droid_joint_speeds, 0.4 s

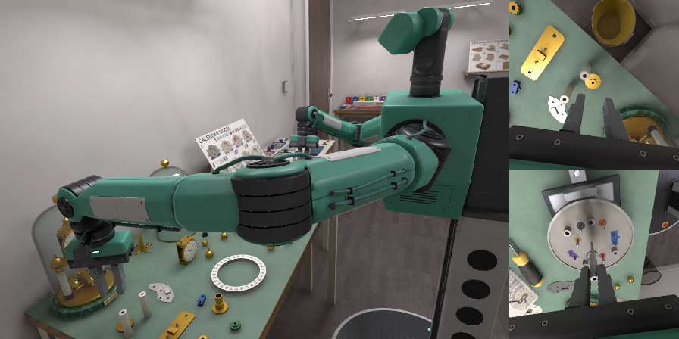R joints 50 52 -42 127 -92 96 -24, 454 -192 968, 0 35 -94, -100 1 0, 11. L joints 107 65 -115 68 -80 83 -59, 621 618 958, 0 0 -100, 87 50 0, 27. Torso joints 605. Base. Camera 110 935 1383, 42 -84 -34, -90 -42 -7

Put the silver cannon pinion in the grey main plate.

[-0.05, 0.01, -0.02, 0.00, -0.05, -0.04, -0.03, 1.00, 0.00, 0.00, 0.00, 0.00, 0.00, 0.00, 0.00, 0.76, 0.000, 0.000, 0.000, 0.000]
